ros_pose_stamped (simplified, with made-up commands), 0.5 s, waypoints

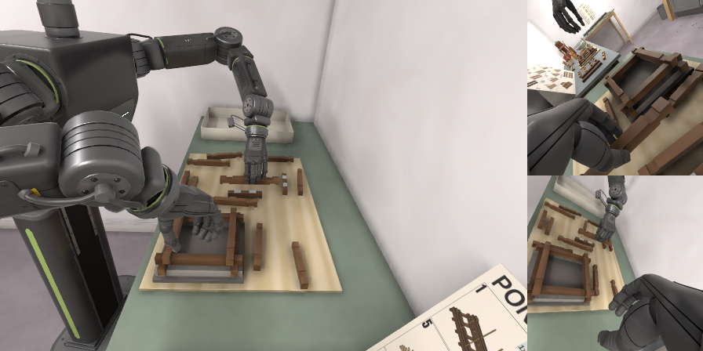R 424 -310 241, 0 0 -100, 50 86 0, 28, tips 12 19 105, 17 60 106, 3 60 105, -11 60 103, -23 62 91. L 460 76 119, 0 1 -100, -14 99 1, 13, tips 13 -25 105, 18 -51 106, 3 -51 105, -10 -50 103, -23 -47 92. Base. Camera 557 -619 556, -7 85 -52, 99 13 8
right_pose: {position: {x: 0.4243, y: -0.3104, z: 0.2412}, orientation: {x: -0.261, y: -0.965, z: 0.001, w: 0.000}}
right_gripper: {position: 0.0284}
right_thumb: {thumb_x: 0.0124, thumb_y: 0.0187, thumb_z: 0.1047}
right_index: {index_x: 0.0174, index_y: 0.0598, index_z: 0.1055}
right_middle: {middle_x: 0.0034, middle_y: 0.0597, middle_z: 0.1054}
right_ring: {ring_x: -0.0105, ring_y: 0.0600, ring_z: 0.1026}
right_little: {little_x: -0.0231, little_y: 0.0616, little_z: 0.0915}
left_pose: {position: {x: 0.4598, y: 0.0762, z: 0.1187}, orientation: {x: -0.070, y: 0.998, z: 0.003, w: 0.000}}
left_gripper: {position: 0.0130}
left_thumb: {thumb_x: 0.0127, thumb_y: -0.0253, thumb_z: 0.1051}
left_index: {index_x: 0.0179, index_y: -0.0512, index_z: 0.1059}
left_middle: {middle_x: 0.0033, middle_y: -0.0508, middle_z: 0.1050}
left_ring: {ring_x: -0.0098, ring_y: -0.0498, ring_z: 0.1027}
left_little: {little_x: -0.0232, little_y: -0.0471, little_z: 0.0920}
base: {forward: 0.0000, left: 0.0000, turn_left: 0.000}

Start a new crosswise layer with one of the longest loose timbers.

right_pose: {position: {x: 0.4241, y: -0.3111, z: 0.2412}, orientation: {x: -0.261, y: -0.965, z: 0.001, w: 0.000}}
right_gripper: {position: 0.0283}
right_thumb: {thumb_x: 0.0126, thumb_y: 0.0182, thumb_z: 0.1047}
right_middle: {middle_x: 0.0035, middle_y: 0.0597, middle_z: 0.1054}
right_ring: {ring_x: -0.0105, ring_y: 0.0606, ring_z: 0.1026}
right_little: {little_x: -0.0230, little_y: 0.0618, little_z: 0.0915}
left_pose: {position: {x: 0.4062, y: -0.1369, z: 0.1206}, orientation: {x: -0.045, y: 0.999, z: -0.002, w: -0.001}}
left_gripper: {position: 0.0000}
left_thumb: {thumb_x: 0.0122, thumb_y: -0.0302, thumb_z: 0.1041}
left_index: {index_x: 0.0177, index_y: -0.0494, index_z: 0.1049}
left_middle: {middle_x: 0.0034, middle_y: -0.0505, middle_z: 0.1050}
left_ring: {ring_x: -0.0097, ring_y: -0.0491, ring_z: 0.1024}
left_little: {little_x: -0.0231, little_y: -0.0470, little_z: 0.0920}
base: {forward: -0.0001, left: -0.0001, turn_left: 0.000}
